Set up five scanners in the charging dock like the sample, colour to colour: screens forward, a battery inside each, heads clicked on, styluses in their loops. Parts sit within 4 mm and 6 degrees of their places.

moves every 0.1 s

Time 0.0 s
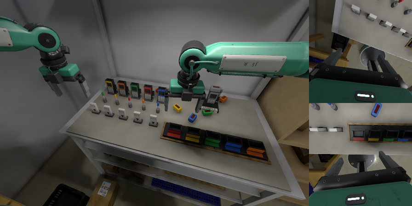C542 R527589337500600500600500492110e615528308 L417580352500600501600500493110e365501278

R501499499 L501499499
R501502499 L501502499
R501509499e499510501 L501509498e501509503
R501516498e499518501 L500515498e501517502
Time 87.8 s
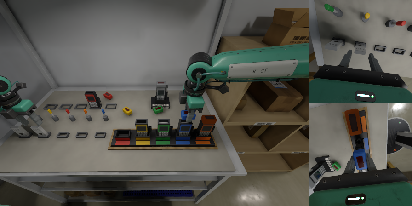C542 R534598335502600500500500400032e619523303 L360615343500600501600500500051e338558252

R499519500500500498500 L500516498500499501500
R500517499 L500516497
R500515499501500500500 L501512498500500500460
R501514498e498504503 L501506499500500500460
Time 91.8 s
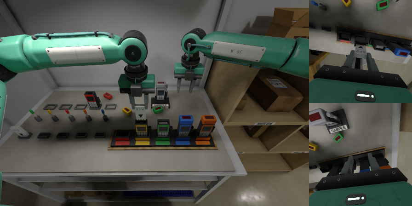C542 R535588367500600500600500496045e610531312 L486582336500600500600500500037e394531325

R500507504500494500500
R500504501500497500500
R500501499
hold
hold
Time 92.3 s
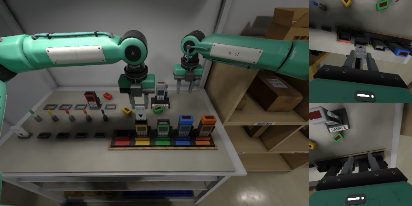C542 R535590367500600500600500499045e610533312 L486582336500600500600500500037e394531325

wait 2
R499499499 L499499499
hold
L499500499
hold
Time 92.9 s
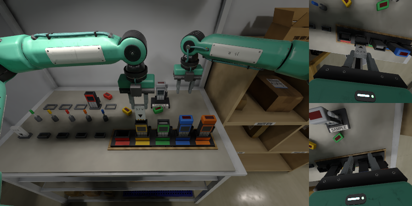C542 R534590367500600500600500499045e610533312 L486582336500600500600500500037e394531325

hold
hold
L500504499
L499510499
L499515499
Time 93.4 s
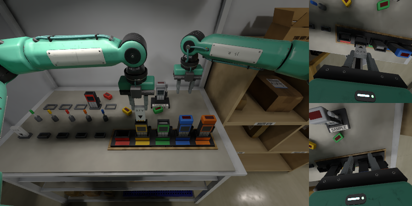C542 R534590367500600500600500499045e610533312 L486584336500600500600500500037e394532325

L500516499
L500521498
L500526498
L500528499
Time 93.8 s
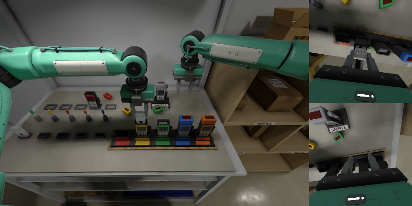C542 R534590367500600500600500499045e610533312 L486593336500600500600500500037e394537326

L500526499e500512503
L500519498
R499500499 L500511498501500500513
R496504501501498500500 L500505499
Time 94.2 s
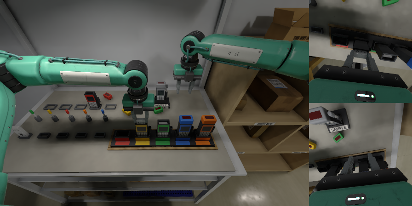C542 R534590367500600500600500499045e610533312 L486602336500600500600500500045e394541327

R490510504502496500522 L500501499
R481521508505492500500e485508510
R473529512507489500500e480512513 L499498500
R468535514508487500500e476517515 L496491502
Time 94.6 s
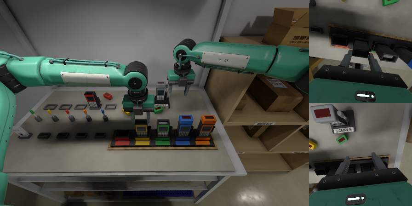C542 R527598371500600506599500510067e604536316 L486603336500600501600500500050e394541327

R466537516509486501500 L491485505
R465537516509486502500 L480487513
R466537515508486503500 L468492522500500500516
R471534513507488503500 L459497528
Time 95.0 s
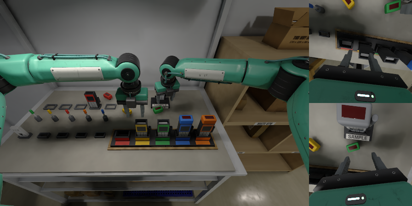C542 R513614378495598517595500530067e594545322 L478598342500600501600500500056e387540323

R477531510506491502500 L454500532e470505481
R485522506504494501500 L453502533500500500500
R492513502503496501500 L453501533
R498505500 L454501532
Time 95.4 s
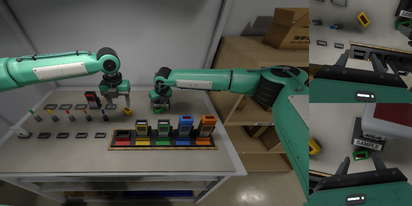C542 R505624381491597522592499539067e590551324 L458599356501600500600499500066e375543315

L454501533
R501499499 L455502533e487505489
L455502533e491503492
L455501533e493501493
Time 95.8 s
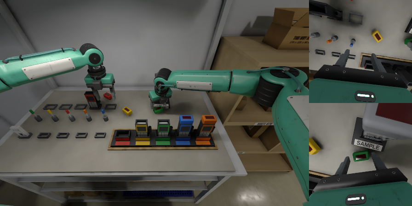C542 R505625382491597523592499540067e590552324 L438600371501600500600499500066e368546310

L455501532
L455501532
L456501532
L459503530
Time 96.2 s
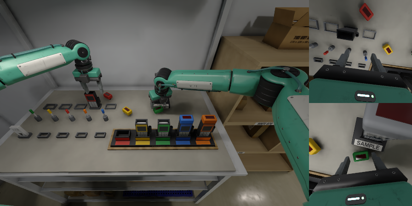C542 R505625382491597523592499540067e590551324 L419600385501600500600499500066e366547308

L465504526
L476506517
L486507509
L495505503e504501505
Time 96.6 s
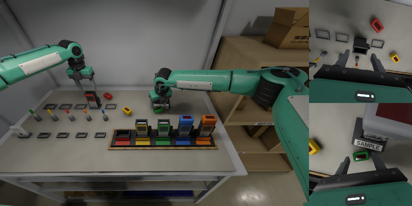C542 R506625381491597523592499540067e590551324 L407603393500600500600500500066e367549309

Le503498503
hold
L501498499500499500500
hold
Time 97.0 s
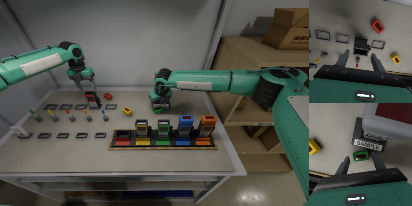C542 R505625381491597523592499540067e590552324 L407605394500600500600500500066e367549309

L501498499500500500500
hold
hold
L502498498
R502499499
